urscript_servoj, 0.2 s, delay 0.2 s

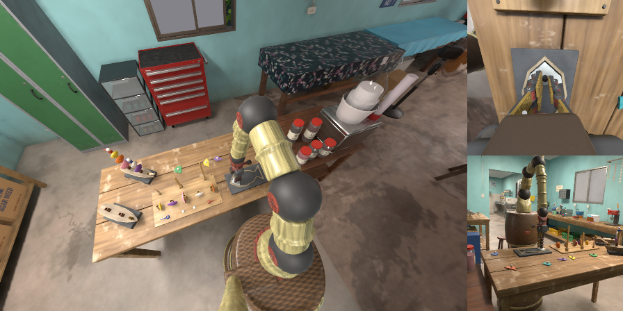R joints -6 27 41 100 -1 13 -95, 488 50 53, 0 0 -100, 98 21 0, 12. Torso joints 346. Base. Camera 48 177 1025, 54 -13 -83, -23 -97 0
servoj([-0.1096, 0.4627, 0.7081, 1.7437, -0.0136, 0.2210, -1.6620])
rq_move(232)
set_torso([0.346])
set_base([0.000, 0.000, 0.0000])

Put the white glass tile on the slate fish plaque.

servoj([-0.1152, 0.4753, 0.7110, 1.7357, 0.0008, 0.2139, -1.6715])
rq_move(203)
set_base([0.000, 0.000, 0.0001])
